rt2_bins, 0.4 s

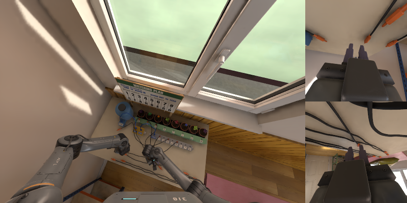R 94 -28 51, -47 -29 -84, 53 -85 0, 20. L 230 314 50, 13 53 -84, -97 23 0, 20. Base. Head 0 66. Camera 219 0 1018, 41 0 -91, 0 -100 0

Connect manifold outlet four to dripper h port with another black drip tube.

0 127 128 128 128 128 133 200 139 130 129 115 127 143 200 128 128 128 128 128
